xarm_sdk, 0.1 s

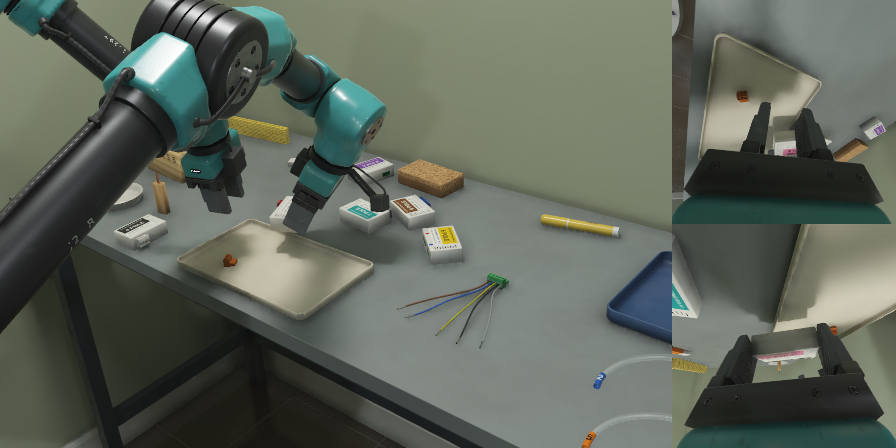R 749 -51 848, -12 47 -87, -95 -30 -3, 74. L 679 53 878, 20 5 -98, 95 21 21, 33. Camera -93 -788 1405, 69 56 -46, 59 -80 -8
right.set_servo_cartesian([749.4, -51.2, 847.5, -178.2, 29.2, -71.7])
right.set_gripper_position(670)
left.set_servo_cartesian([678.6, 53.4, 878.0, 167.8, -0.4, 102.6])
left.set_gripper_position(300)

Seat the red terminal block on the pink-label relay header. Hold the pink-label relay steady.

right.set_servo_cartesian([798.1, -28.6, 843.1, -178.7, 28.6, -84.9])
right.set_gripper_position(579)
left.set_servo_cartesian([725.0, 71.5, 886.6, 162.4, -2.6, 87.0])
left.set_gripper_position(345)
